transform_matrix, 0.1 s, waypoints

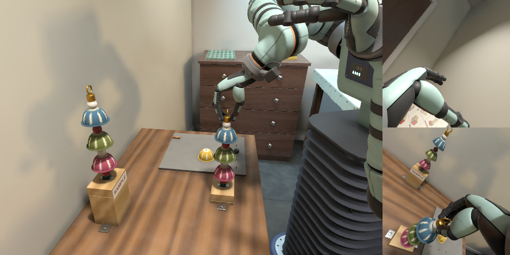R 523 75 238, 0 0 -100, 83 -56 0, 9, tips 12 29 104, 21 51 106, 6 49 105. L 545 316 475, 94 -35 1, -33 -88 -34, 81, tips 13 10 103, 18 -89 104, 3 -90 105. Base. Camera 690 601 483, -13 -88 -45, -99 16 -1
right matrix: 0.560 0.828 -0.001 0.523 0.828 -0.560 0.003 0.075 0.002 -0.003 -1.000 0.238; gripper: 0.009; thumb: 0.012 0.029 0.104; index: 0.021 0.051 0.106; middle: 0.006 0.049 0.105
left matrix: -0.126 -0.329 0.936 0.545 -0.317 -0.881 -0.352 0.316 0.940 -0.341 0.007 0.475; gripper: 0.081; thumb: 0.013 0.010 0.103; index: 0.018 -0.089 0.104; middle: 0.003 -0.090 0.105
base: 0.000 0.000 0.000

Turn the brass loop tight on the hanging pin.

right matrix: 0.188 0.982 -0.003 0.522 0.982 -0.188 -0.001 0.075 -0.002 -0.002 -1.000 0.238; gripper: 0.016; thumb: 0.012 0.025 0.105; index: 0.021 0.054 0.106; middle: 0.006 0.052 0.105
left matrix: -0.133 -0.335 0.933 0.546 -0.311 -0.880 -0.360 0.315 0.941 -0.338 0.013 0.475; middle: 0.003 -0.089 0.105
